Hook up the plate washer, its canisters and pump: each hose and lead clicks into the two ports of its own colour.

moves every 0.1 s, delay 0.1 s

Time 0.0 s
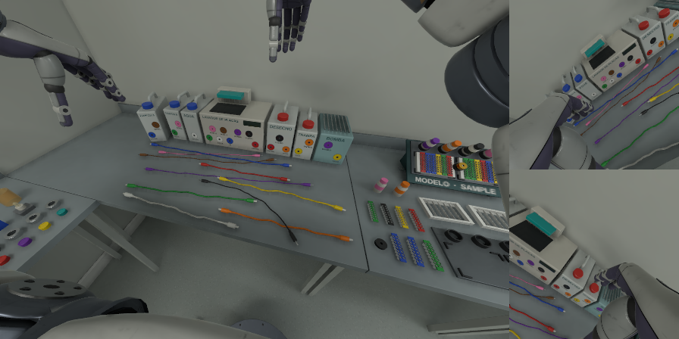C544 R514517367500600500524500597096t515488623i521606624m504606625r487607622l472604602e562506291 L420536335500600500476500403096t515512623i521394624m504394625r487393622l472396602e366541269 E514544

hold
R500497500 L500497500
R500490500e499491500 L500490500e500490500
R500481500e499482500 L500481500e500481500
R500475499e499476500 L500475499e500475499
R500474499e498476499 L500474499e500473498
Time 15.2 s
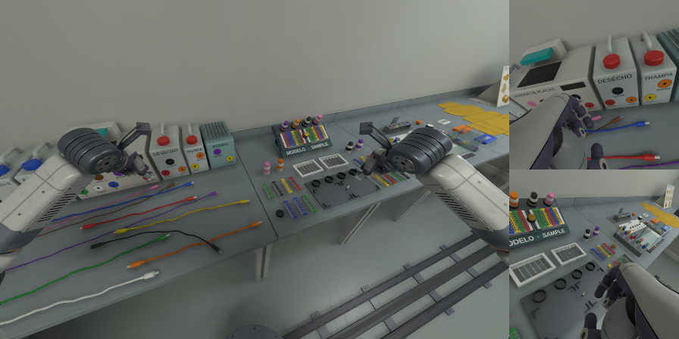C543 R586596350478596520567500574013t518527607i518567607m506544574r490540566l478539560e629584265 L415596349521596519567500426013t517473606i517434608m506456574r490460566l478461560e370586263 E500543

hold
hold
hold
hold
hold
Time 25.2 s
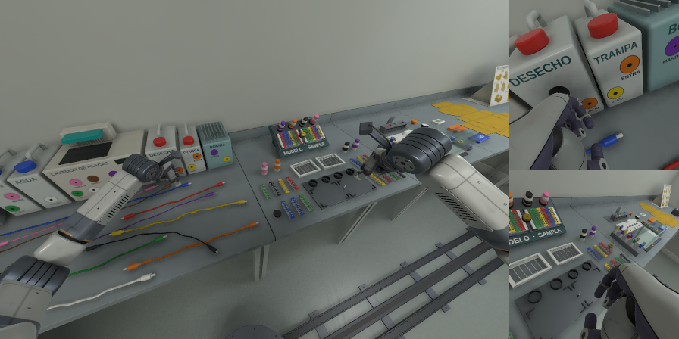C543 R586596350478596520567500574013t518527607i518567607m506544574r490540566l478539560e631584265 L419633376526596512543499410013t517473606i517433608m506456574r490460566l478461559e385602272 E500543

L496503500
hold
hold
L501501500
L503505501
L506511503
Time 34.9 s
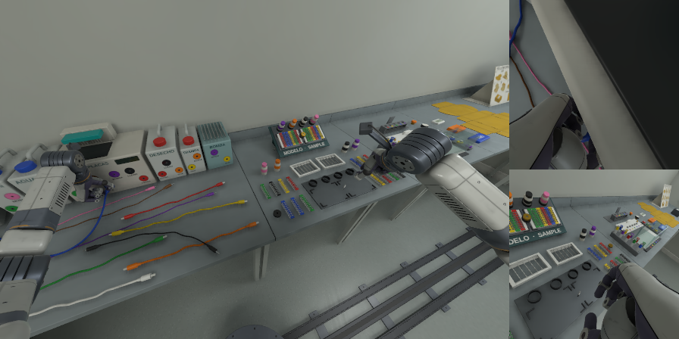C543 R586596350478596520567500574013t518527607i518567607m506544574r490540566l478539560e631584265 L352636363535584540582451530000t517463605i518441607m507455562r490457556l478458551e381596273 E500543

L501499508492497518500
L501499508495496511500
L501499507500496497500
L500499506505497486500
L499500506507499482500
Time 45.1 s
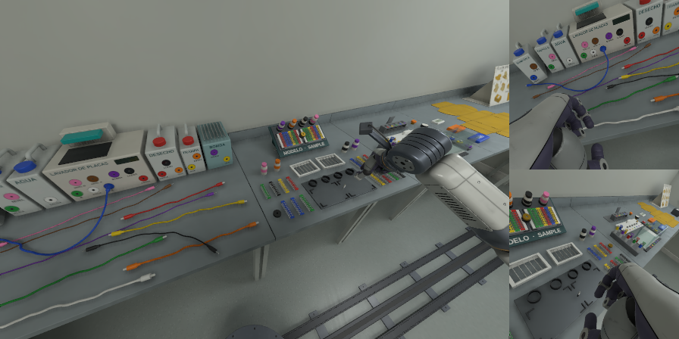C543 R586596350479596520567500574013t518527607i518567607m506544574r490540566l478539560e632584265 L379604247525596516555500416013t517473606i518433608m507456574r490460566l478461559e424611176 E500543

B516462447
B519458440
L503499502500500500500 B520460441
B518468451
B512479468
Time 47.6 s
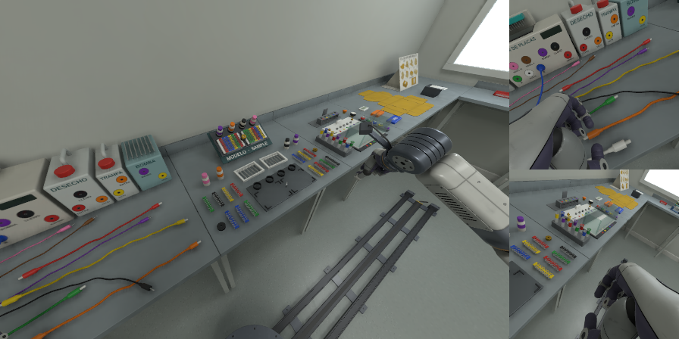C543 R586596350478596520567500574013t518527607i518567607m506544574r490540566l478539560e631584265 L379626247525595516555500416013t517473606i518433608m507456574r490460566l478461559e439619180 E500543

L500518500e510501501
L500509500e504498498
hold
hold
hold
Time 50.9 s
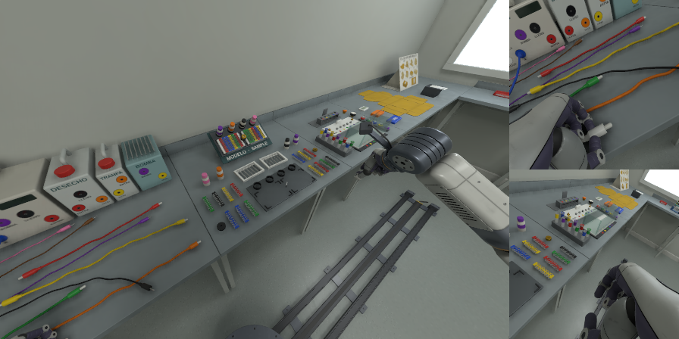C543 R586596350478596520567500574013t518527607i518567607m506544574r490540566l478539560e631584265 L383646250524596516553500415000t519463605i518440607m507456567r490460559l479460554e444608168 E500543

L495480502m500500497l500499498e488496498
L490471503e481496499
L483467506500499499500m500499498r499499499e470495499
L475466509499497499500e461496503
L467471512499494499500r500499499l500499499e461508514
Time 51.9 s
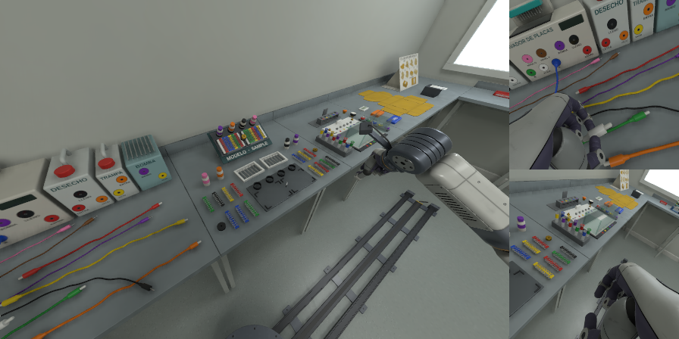C543 R586596350478596520567500574013t518527607i518567607m506544574r490540566l478539560e631584265 L362626258523596518569496427000t519463605i518440607m507455563r490458556l478458551e418608174 E500543

L467499511498480499500
L467498512498480498500
L467499511498480498500
L467498512498480498500t503474480i507529476
L467499511498480498500
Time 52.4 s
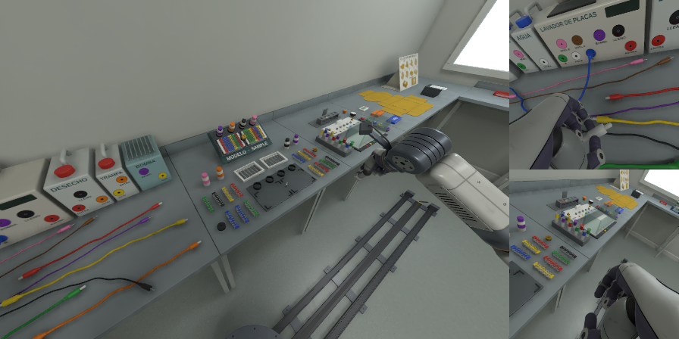C543 R586596350478596520567500574013t518527607i518567607m506544574r490540566l478539560e631584265 L345625264520596521589491455000t519463605i518440607m507455563r490457556l478458551e405609183 E500543

L467498512498480497500
L467499511498480497500
L468499512498480497500
L468499511499480498500
L468498512499480498500
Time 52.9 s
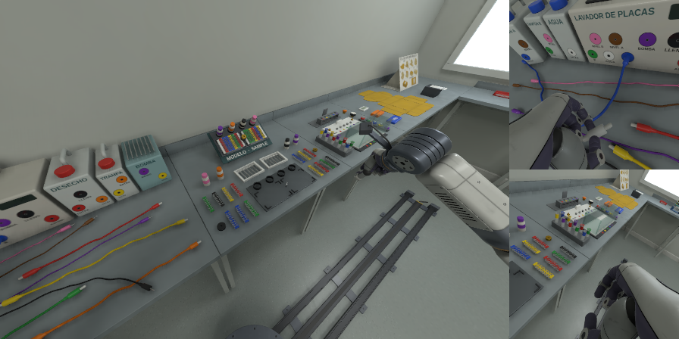C543 R586596350478596520567500574013t518527607i518567607m506544574r490540566l478539560e631584265 L328624269517595525598485489000t518463605i518440607m507455563r490457556l478458551e392608194 E500543

L468499511499480497500
L468500512500480497500e477488525
L468503512500480497500
L469506513500480498500
L472511514500481497500
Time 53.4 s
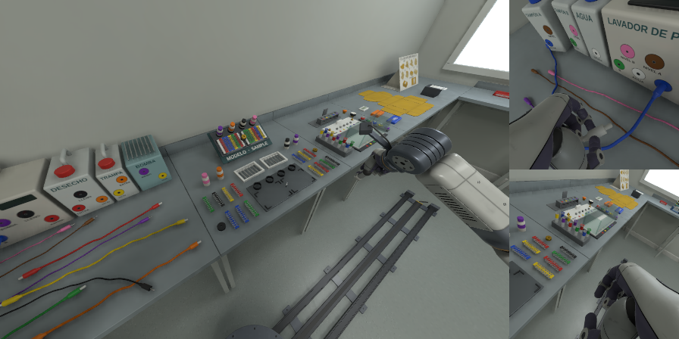C543 R586596350478596520567500574013t518527607i518567607m506544574r490540566l478539560e631584265 L312624276513595530595480523000t518463605i518440607m507455563r490457556l478458551e381603207 E500543

L476515515500481497500
L480518515500482498500
L485520514501484498500
L490519512501488499500
L493515509500492499500
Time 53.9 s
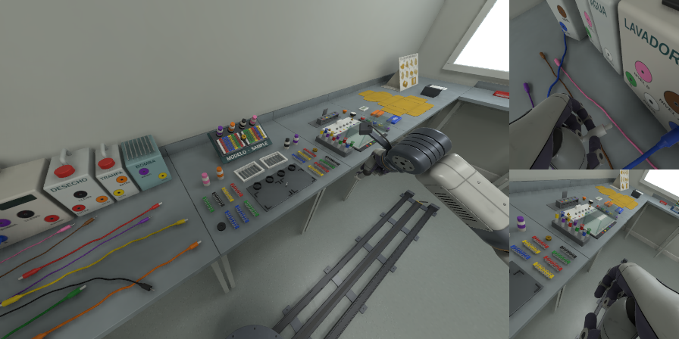C543 R586596350478596520567500574013t518527607i518567607m506544574r490540566l478539560e631584265 L300632283508594534582475552000t518463605i518440607m507455563r490457556l478458551e374600221 E500543

L496509505500496500500
hold
L500501500
hold
hold
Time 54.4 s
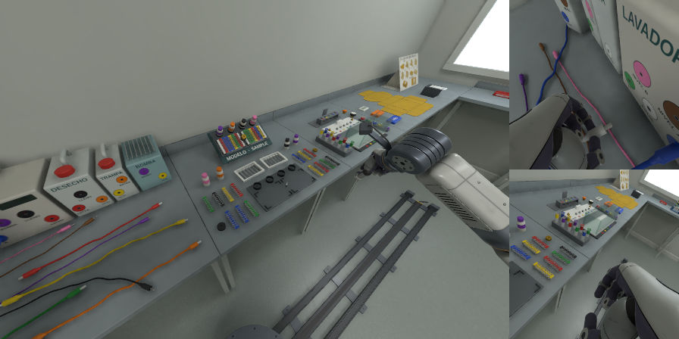C543 R586596350478596520567500574013t518527607i518567607m506544574r490540566l478539560e631584265 L298636286506594534578474557000t518463605i518440607m507455563r490457556l478458551e373600225 E500543

L497500504
L494500510500501499500
L489500517499502499500e489485517
L485500522499502499500
L484499523499502500500
L486499520
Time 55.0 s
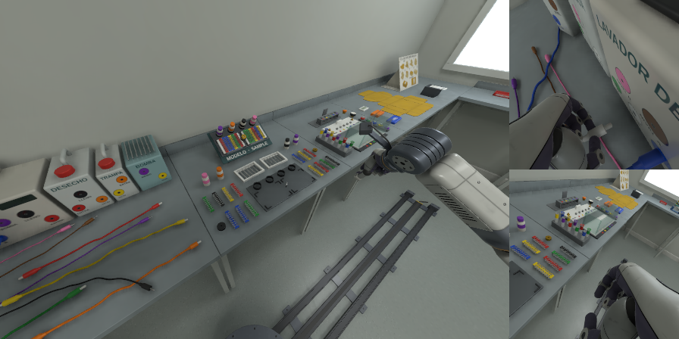C543 R586596350478596520567500574013t518527607i518567607m506544574r490540566l478539560e631584265 L294637291507594533579474556000t518463605i518440607m507455563r490457556l478458551e370595231 E500543

L489499515499500500500
L492499511
L495499507500499500500
L497500504500499500500
L498500503t504474481i507529475
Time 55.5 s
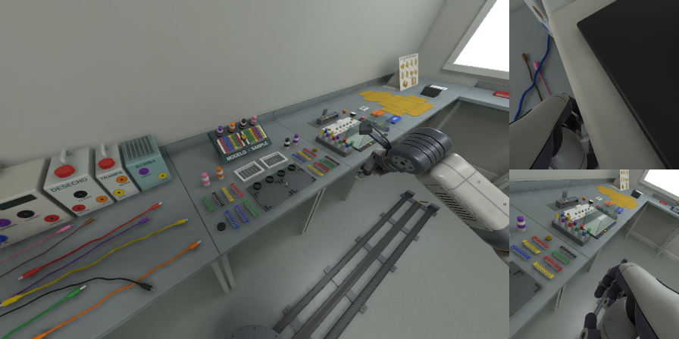C543 R586596350478596520567500574013t518527607i518567607m506544574r490540566l478539560e631584265 L289636298508594532579474556000t517463605i518440607m507455563r490457556l478458551e367589241 E500543

hold
hold
hold
hold
L499500503501500499500
L498500505504499494500
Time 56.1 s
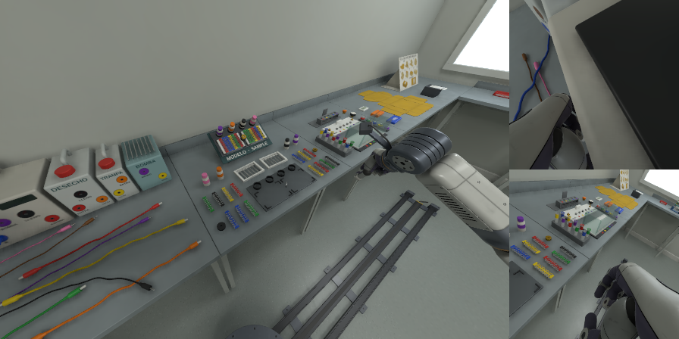C543 R586596350478596520567500574013t518527607i518567607m506544574r490540566l478539560e631584265 L288636299508594532578474557000t517462605i518440607m507455563r490457556l478458551e367589242 E500543

L498499507508498488500
L498499507510497484500
L498499507509497485500
L499499507502497495500
L500499507494497506500
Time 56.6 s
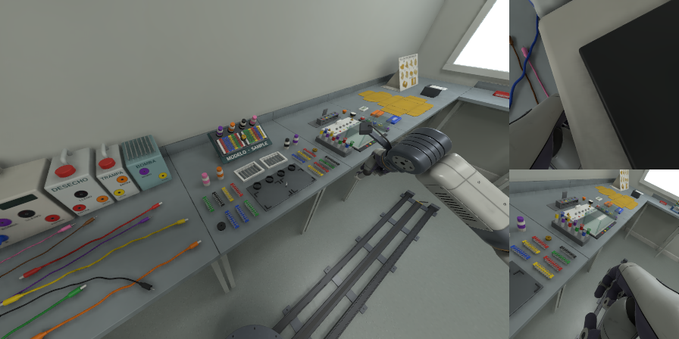C543 R586596350478596520567500574013t518527607i518567607m506544574r490540566l478539560e631584266 L288636301523587543569454556000t515462605i518440607m507455563r490457556l478458551e366584251 E500543

L500500507489498514500
L500501507488499516500
L500501508489500517500t507475483i508530474
L500501508491501514500
L498501507498501504500
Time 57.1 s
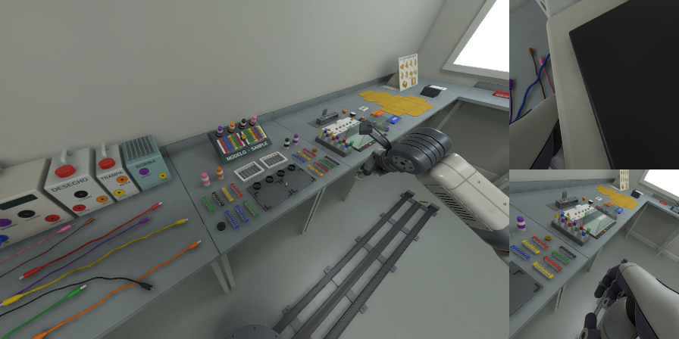C543 R586596350478596520567500574013t518527607i518567607m506544574r490540566l478539560e631584266 L288636301504595530573477564000t515461605i518439608m507455563r490457556l478458551e367588248 E500543

L497500506505501492500
L497500506510501486500
L497500506512501485500
L497500506512501484500
L497500506510501486500
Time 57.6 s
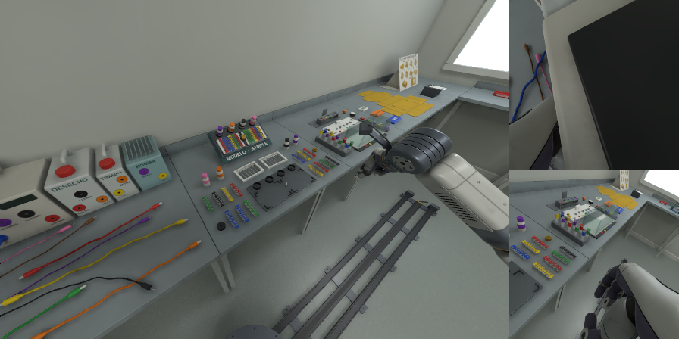C543 R586596350478596520567500574013t518527607i518567607m506544574r490540566l478539560e631584265 L288636301513592536571466562000t515461605i518439607m507455563r490457556l478458551e367586250 E500543

L499500506503501496500
L499500506495500507500
L500501507490500514500
L500501507489501516500
L500501507489501516500
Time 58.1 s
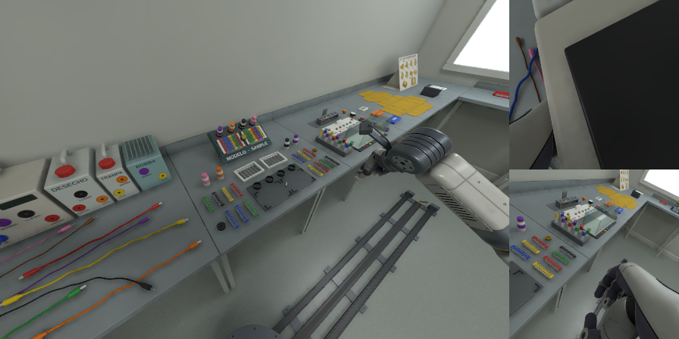C543 R586596350478596520567500574013t518527607i518567607m506544574r490540566l478539560e631584265 L288636302515592537570464562000t515461605i518438607m507455563r490457556l478458551e367584252 E500543

L499500507490501515500
L498500507498501505500
L497499506506501493500
L497499506511501486500
L497499506510501486500t507475479i507530477
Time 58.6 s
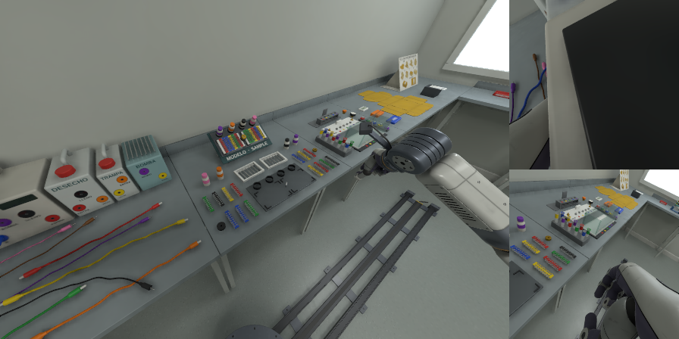C543 R586596350478596520567500574013t518527607i518567607m506544574r490540566l478539560e631584266 L287636302503596529574478564000t515461605i518438607m507455563r490457556l478458551e367587249 E500543

L498499507503501496500
L498499507496501506500
L499500507495501508500
hold
hold
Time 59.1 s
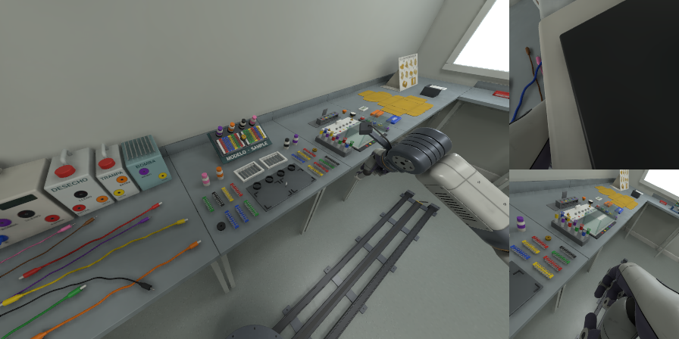C543 R586596350478596520567500574013t518527607i518567607m506544574r490540566l478539560e631584266 L287636302507595532573473563000t514460604i518438607m507455563r490457556l478458551e367586251 E500543

L498500506500501501500
hold
hold
hold
L496499506504501494500
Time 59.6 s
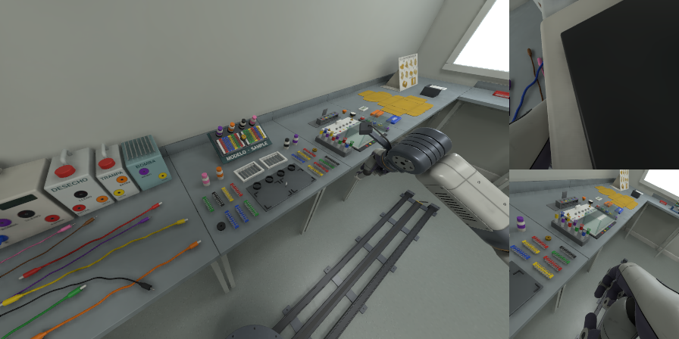C543 R586596350478596520567500574013t518527607i518567607m506544574r490540566l478539560e631584265 L287636302506595531573474563000t514460604i518438607m507455563r490457556l478458551e367587250 E500543

L496499507507501490500
L496499507503501497500
L497500507497501506500
L497500507499501502500
L497499506504501494500
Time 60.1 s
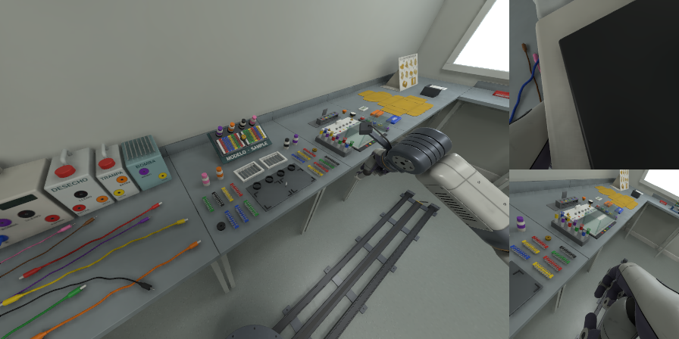C543 R586596350478596520567500574013t518527607i518567607m506544574r490540566l478539560e631584266 L287636302510594534572470563000t513460604i518438608m507455563r490457556l478458551e367585252 E500543

L497499507502501498500
L498500506496501507500
L500500502495502509500
L502500497
L502500497
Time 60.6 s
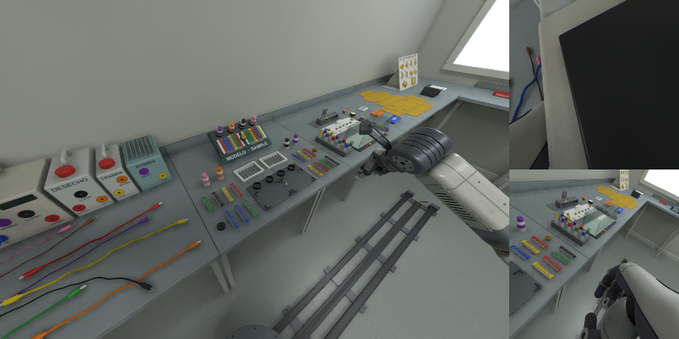C543 R586596350478596520567500574013t518527607i518567607m506544574r490540566l478539560e631584265 L287636302507595532573474564000t513460604i518438608m507455563r490457556l478458551e367586250 E500543

hold
hold
Lt505480486i505525484
Lt501493496i501510496
Lt500501500i500499500
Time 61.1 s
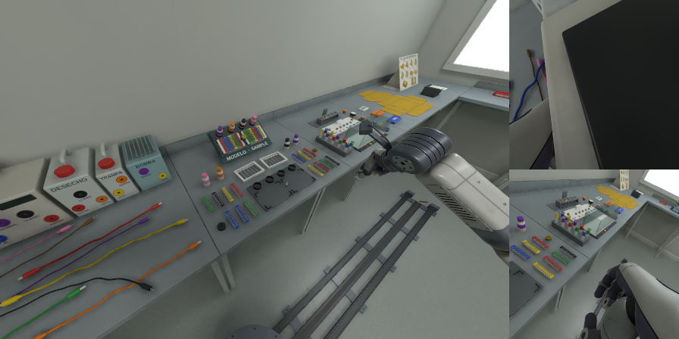C543 R586596350478596520567500574013t518527607i518567607m506544574r490540566l478539560e631584265 L288636301507595531574474563000t515461605i518438608m507455563r490457556l478458551e368587247 E500543

L502500499t500503500i500497500
Lt500505501i500495500
Lt501511501i499494500m500501505r500502504l501502502
Li499494499m500501506l501503503
Lt502506501i499499500m500500507r500502507l500501504
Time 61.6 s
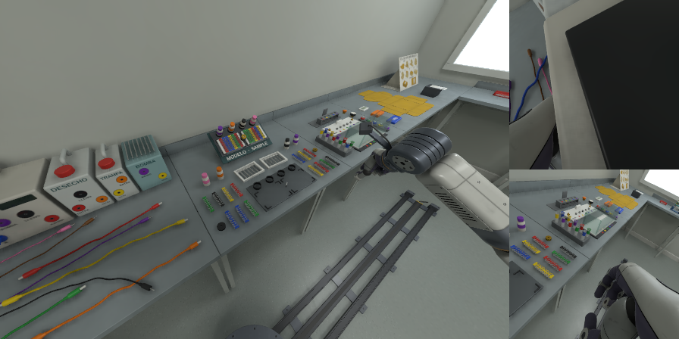C543 R586596350478596520567500574013t518527607i518567607m506544574r490540566l478539560e631584265 L288636301507595531574474563010t515469606i518432608m507456565r490458557l478459552e367587247 E500543

Li500502500m500500506r500500504l500501503
Lt501500500i500503500m500500505r500500503
Lr500500502l500500502
Li500501500m500500502l500500502
Lr499500502
L501495497l501500502
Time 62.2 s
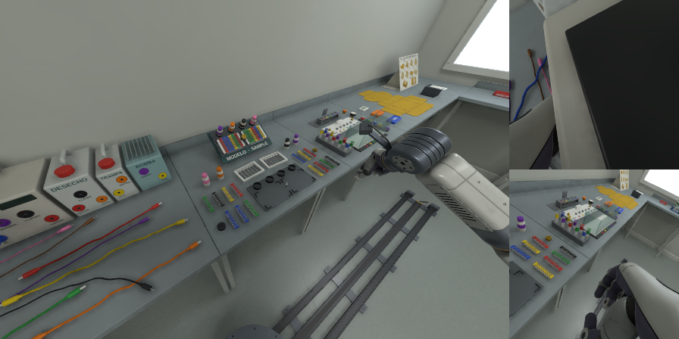C543 R586596350478596520567500574013t518527607i518567607m506544574r490540566l478539560e631584265 L288636301506595531574474563013t517473606i517433608m507456573r490459564l478461557e367587247 E500543

L502490493r500500502
L506481486500503500500r500501501l501500502
L512476482500506501500r500501501l500500501
L521470480500509501500
L528469481499512502500
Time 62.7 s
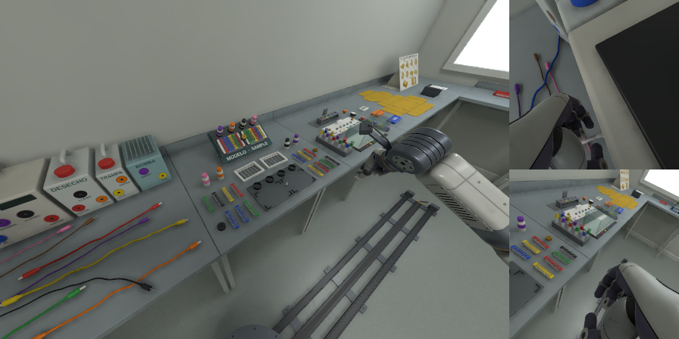C543 R586596350478596520567500574013t518527607i518567607m506544574r490540566l478539560e631584265 L291630296507595531576475560013t517473606i517433608m507456574r490460566l479461559e367588238 E500543

L536471488499515502500
L542477498499516503500
L547483510500517502500e509513482
L549487519500517502500e506508489
L550489525500517502500e504506495
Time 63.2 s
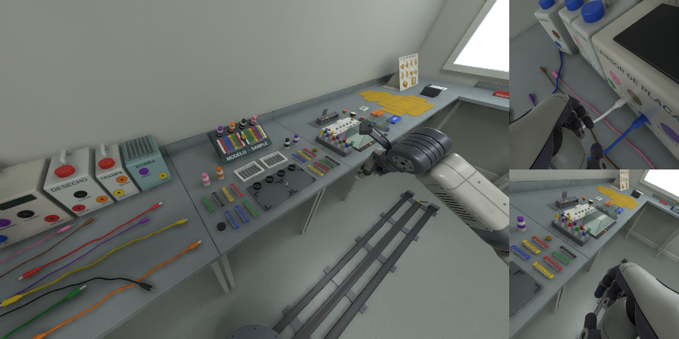C543 R586596350478596520567500574013t518527607i518567607m506544574r490540566l478539560e631584265 L309616292509595528589480540013t517473606i517433608m507456574r490460566l479461559e371595224 E500543

L550491528500517502500e503505499
L550491529501517502500e501503502
L550491529501518502500
L549491528501517502500
R499500500 L549491528501517502500
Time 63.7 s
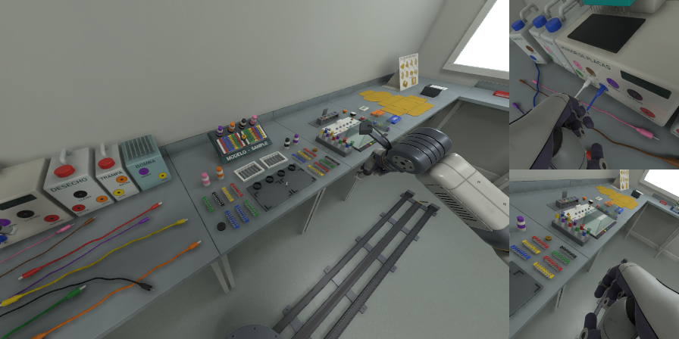C543 R586596350478596520567500574013t518527607i518567607m506544574r490540566l478539560e631584265 L334611305512596525598484512013t517473606i517433608m507456574r490460566l479461559e372597223 E500543

R495501501500498500500 L549491528501517502500
R490502501500496500500 L548490527502517502500e494490511
R481503502500492500500 L548491527502517502500
R472504502500488500500 L549491527502517502500
R463506503500485500500 L549491527502517502500
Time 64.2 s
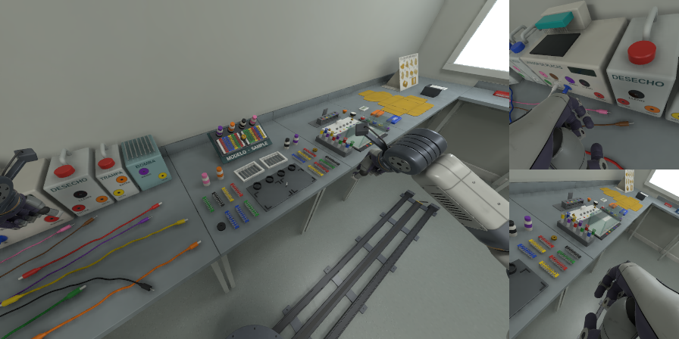C543 R582597350478596518563500578013t518527607i518567607m506544574r490540566l478539560e630585266 L359607319515596523598489483013t517473606i517433608m507456574r490460566l479461559e370594228 E500543

R457507504500482500500 L549490528502517502500
R454507505500481500500 L548490528502517502500e490477524
R453507505500481500500 L549490528503517501500e491475526
R454507505500481501500 L548490527503517501500e495482528
R455507505500482501500 L548490527503517501500e503497534
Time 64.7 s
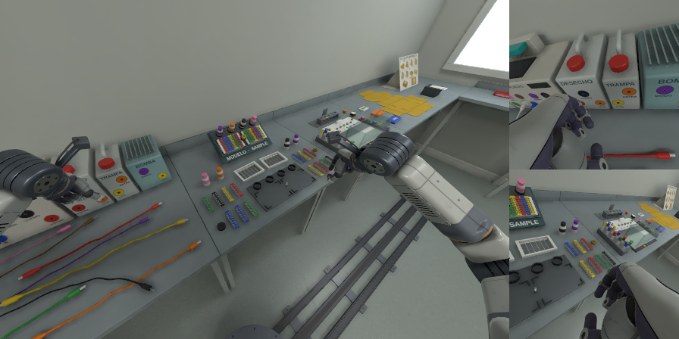C543 R561600352474596511537500593013t518527607i518567607m506544574r490540566l478539560e622591276 L384602332517596521589494455013t517473606i517433608m507456574r490460566l479461559e365583239 E500543

R460506504500484500500 L548491528503516501500
R466505503500486500500 L549491528503516501500
R476504502500490501500 L543492524503514501500
R484502502500493501500 L536492520502512501500
R492501500 L526494514501508500500
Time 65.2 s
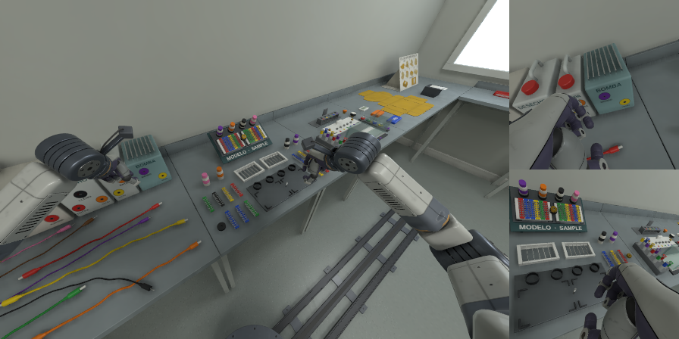C543 R542603353471596503511500599013t518527607i518567607m506544574r490540566l478539560e614595283 L407597345520596520573499432013t517473606i517433608m507456574r490460566l479461559e370587258 E500543

L517496509501505500500
L508499505501503500500
hold
hold
hold
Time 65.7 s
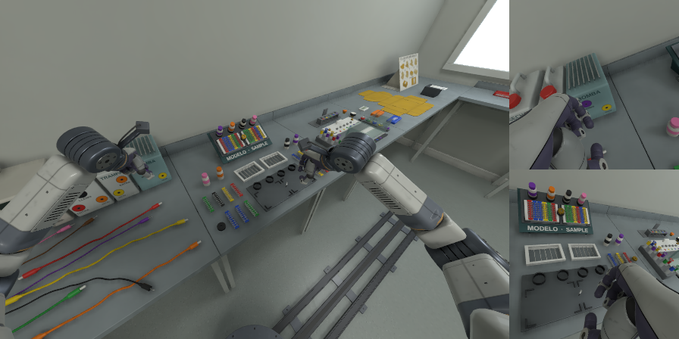C543 R540603353471596502508500600013t518527607i518567607m506544574r490540566l478539560e613595285 L415596350521596519567500426013t517473606i517433608m507456574r490460566l479461559e374590266 E500543

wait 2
B499501503
B498502509
B498504517
B497506524
B495507531
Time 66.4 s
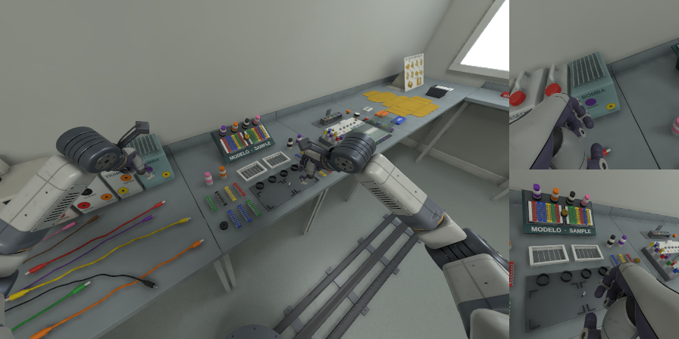C543 R540603353471596502508500600013t518527607i518567607m506544574r490540566l478539560e612595285 L415596350521596520567500426013t517473606i517433608m507456574r490460566l479461559e374590266 E500543

B494509537
B493511543
B492513550
B493515555
B492517561
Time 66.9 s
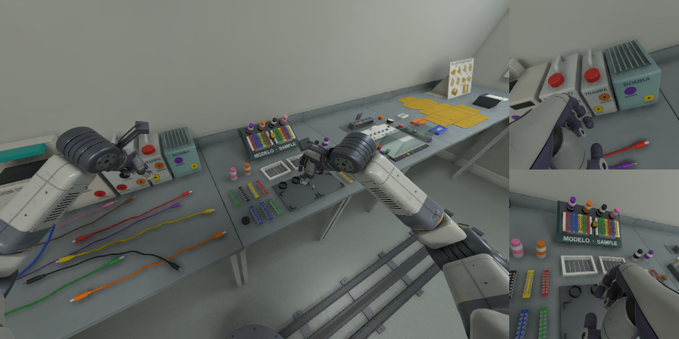C543 R540603353471596502508500600013t518527607i518567607m506544574r490540566l478539560e612595285 L415596350522596520567500426013t517473606i517433608m507456574r490460566l479461559e374590266 E500543

B491520566
B492523570
B493525574
B493526578
B494528580
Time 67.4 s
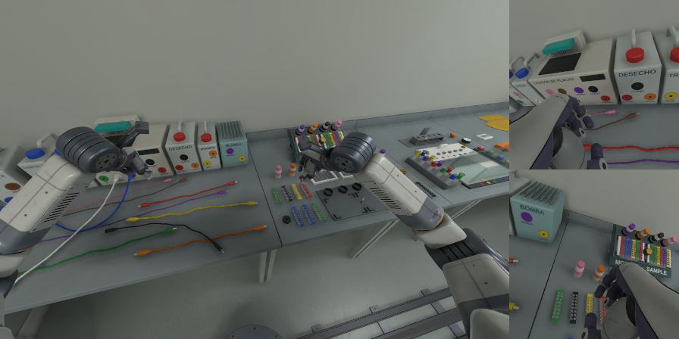C543 R540603353471596502508500600013t518527607i518567607m506544574r490540566l478539560e612595285 L415596350522596520567500426013t517473606i517433608m507456574r490460566l479461559e374590266 E500543

B496530583
B498531584
B499533587
B501533587
B504533588
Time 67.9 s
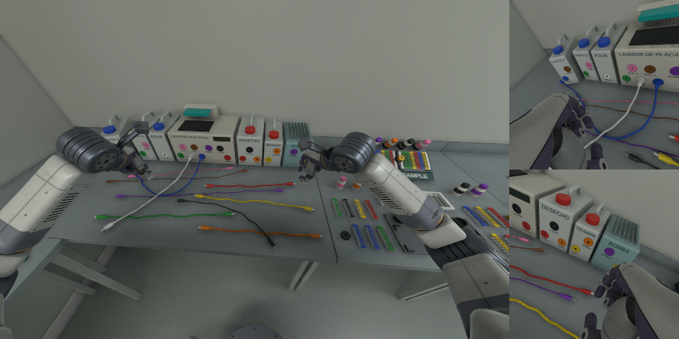C543 R540603353471596502508501600013t518527607i518567607m506544574r490540566l478539560e613595284 L415596350522596520567500426013t517473606i517433608m507456574r490460566l479461559e374590265 E500543

B506533588
B507532586
B509530584
R500500499501500500500 B511528583
R501500500 B512526580
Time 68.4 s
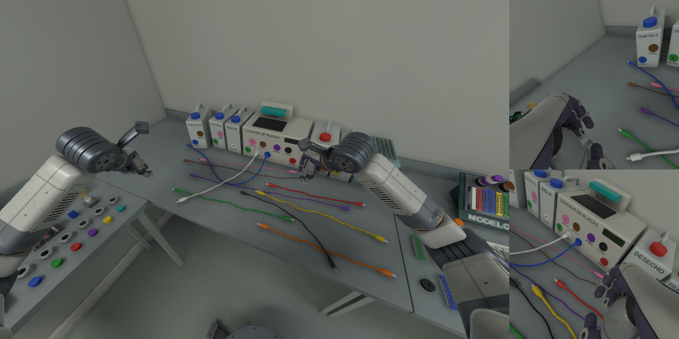C543 R540603353471596502508501600013t518527607i518567607m506544574r490540566l478539560e613595284 L415596350522596520567500426013t517473606i517433608m507456574r490460566l479461559e374590265 E500543

B513524576
B513522574
B513519568
B513516563
B512514559
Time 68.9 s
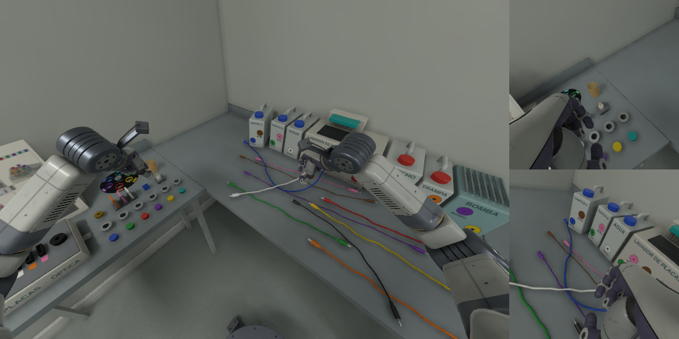C543 R540603353471596502508500600013t518527607i518567607m506544574r490540566l478539560e613595284 L415596350522596520567500426013t517473606i517433608m507456574r490460566l479461559e375590265 E500543

B511512554
B510510549
B509508541
B508507535
B507505529
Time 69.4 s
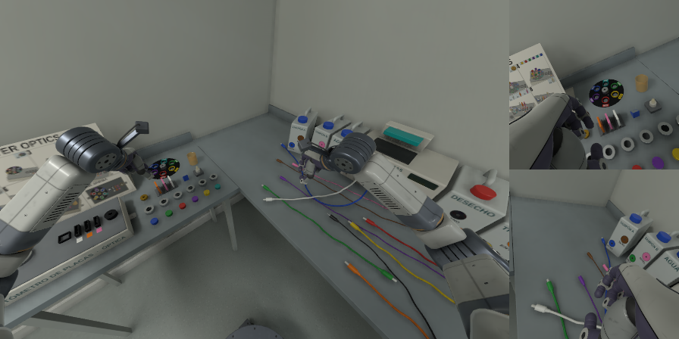C543 R540603353471596502508500600013t518527607i518567607m506544574r490540566l478539560e613595284 L415596350522596520567500426013t517473606i517433608m507456574r490460566l479461559e375590265 E500543

B505504522
B503503515
B502501508
hold
hold
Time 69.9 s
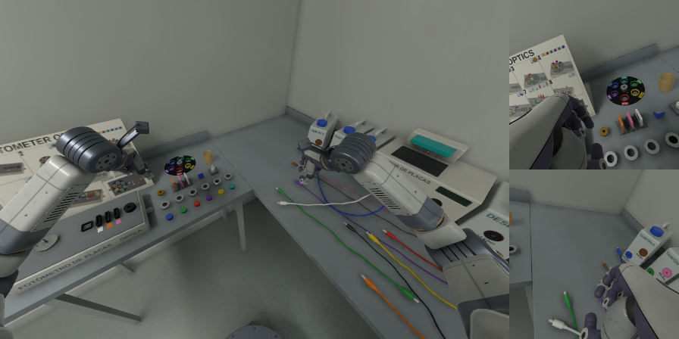C543 R540603354471596503508500600013t518527607i518567607m506544574r490540566l478539560e613595284 L415596350522596520567500426013t517473606i517433608m507456574r490460566l479461559e375590266 E500543

hold
hold
hold
R500506500
R500513500
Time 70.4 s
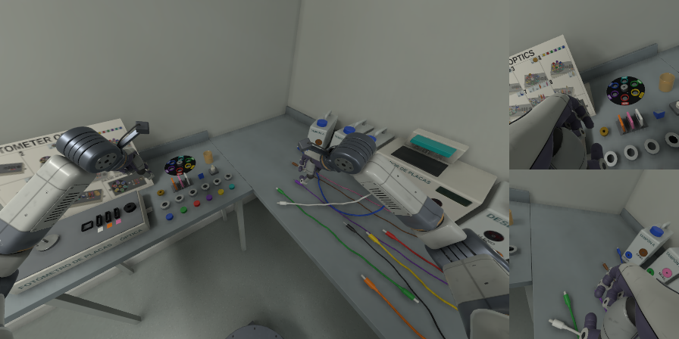C543 R540603354471596503508500600013t518527607i518567607m506544574r490540566l478539560e613595284 L415596350522596520567500426013t517473606i517433608m507456574r490460566l479461559e374590266 E500543

R500523500
R499531500
R498542499
R498547499
R499545500500499500500
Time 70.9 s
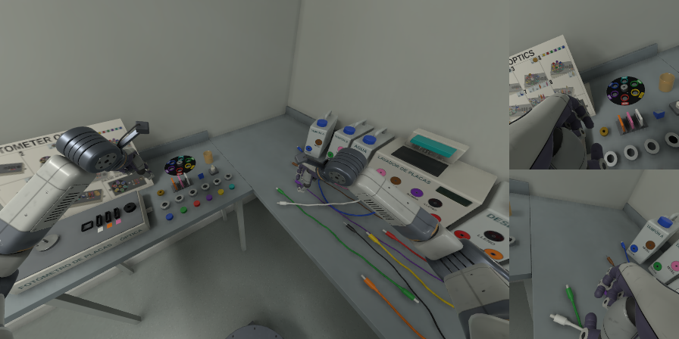C543 R540616353471596503508500600013t518527607i518567607m506544574r490540566l478539560e613600279 L415596350522596520567500426013t517473606i517433608m507456574r490460566l479461559e374590266 E500543

R499538500
R499528500
R500518500
R500509500
hold
